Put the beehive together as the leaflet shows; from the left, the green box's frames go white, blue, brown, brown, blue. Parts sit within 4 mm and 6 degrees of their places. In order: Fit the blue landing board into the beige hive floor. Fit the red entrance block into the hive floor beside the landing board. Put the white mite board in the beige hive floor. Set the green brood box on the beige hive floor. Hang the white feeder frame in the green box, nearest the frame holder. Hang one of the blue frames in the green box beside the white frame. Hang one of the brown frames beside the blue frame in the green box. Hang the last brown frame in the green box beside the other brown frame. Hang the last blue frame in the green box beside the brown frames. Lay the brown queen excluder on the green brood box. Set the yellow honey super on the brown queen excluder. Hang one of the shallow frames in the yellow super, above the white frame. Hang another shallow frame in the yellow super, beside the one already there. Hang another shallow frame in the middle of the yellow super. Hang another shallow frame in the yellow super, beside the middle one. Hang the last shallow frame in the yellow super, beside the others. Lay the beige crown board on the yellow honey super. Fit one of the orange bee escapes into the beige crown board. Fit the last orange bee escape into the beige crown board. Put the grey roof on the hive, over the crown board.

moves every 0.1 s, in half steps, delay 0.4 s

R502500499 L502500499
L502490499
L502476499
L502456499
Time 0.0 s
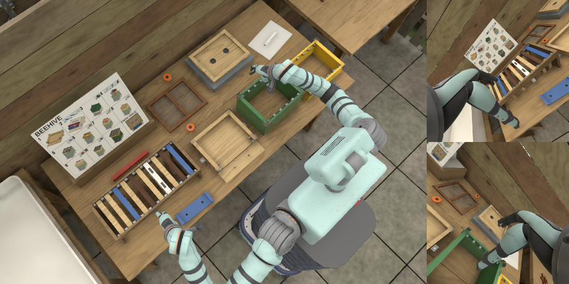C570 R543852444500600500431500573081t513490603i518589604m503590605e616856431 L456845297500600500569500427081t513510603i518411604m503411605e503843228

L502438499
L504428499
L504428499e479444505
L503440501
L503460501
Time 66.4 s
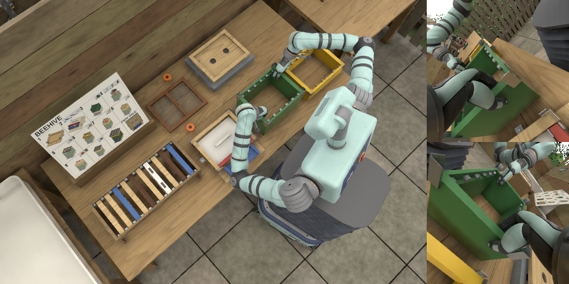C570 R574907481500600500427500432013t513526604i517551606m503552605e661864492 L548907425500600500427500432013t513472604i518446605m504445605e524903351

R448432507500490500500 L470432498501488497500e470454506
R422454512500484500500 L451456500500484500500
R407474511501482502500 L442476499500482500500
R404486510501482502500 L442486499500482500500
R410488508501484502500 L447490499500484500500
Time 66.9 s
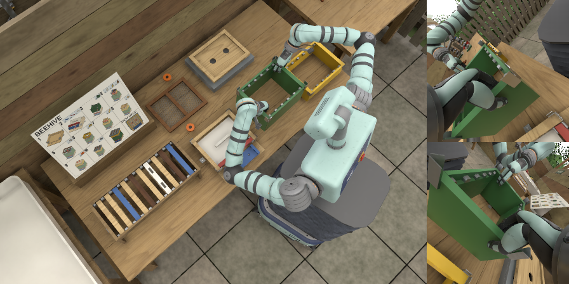C570 R572892482500600500428500431013t512526604i517551605m503552605e659857494 L547892425500600500427500431013t513471604i519446605m503446605e516892355

R426490506503486501500 L457492498500486500500e496498493
R450492502503490501500 L472494497501490502500e499500496
R473494501501494502500 L485496499501494502500
R487496500 L494496500
R496498499 L499496498500498500500
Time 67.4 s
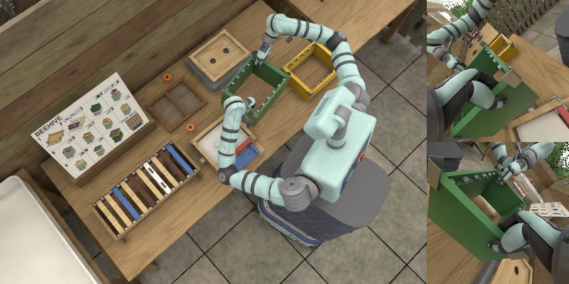C570 R546885486501600499441500419013t512526604i517551605m503551605e623861496 L531885426501600500441500420013t513472604i519446605m503446605e510886352

hold
Rt501519493i500486495
hold
hold
hold
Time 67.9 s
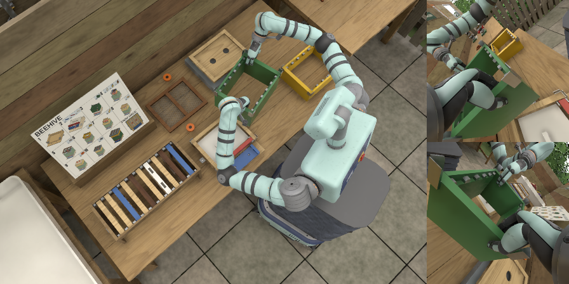C570 R539884487500600499445500417013t512526604i517551605m503551605e618861494 L527884426501600500445500417013t513472604i519446605m503446605e510885351

hold
L503498497
hold
hold
hold
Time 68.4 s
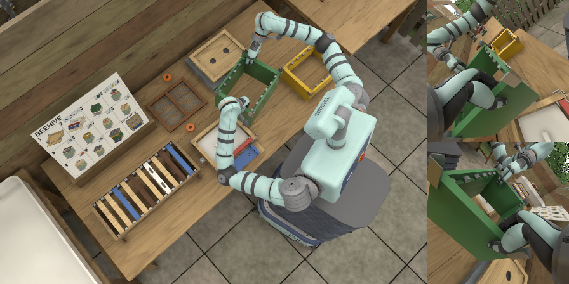C570 R539884487500600499445500417013t512526604i517551606m503551605e618861494 L527884426501600500445500417013t513472604i519446605m503446605e510885351

B500506497
B499515493
B498526489
B498536485
B498544481
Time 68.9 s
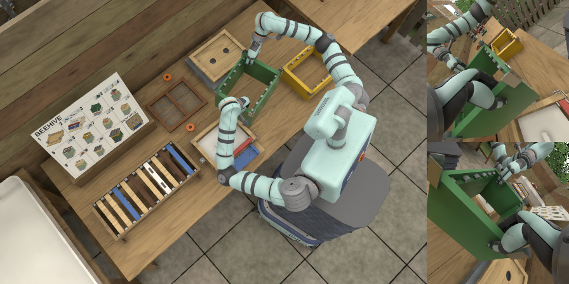C570 R539884487500600499444499417013t512526604i517551606m503551605e618861494 L527885426501600500444500417013t513472604i519446605m503446605e509886351

R501496496 B498551478
B498558475
B497562472
B497565471
B497566472
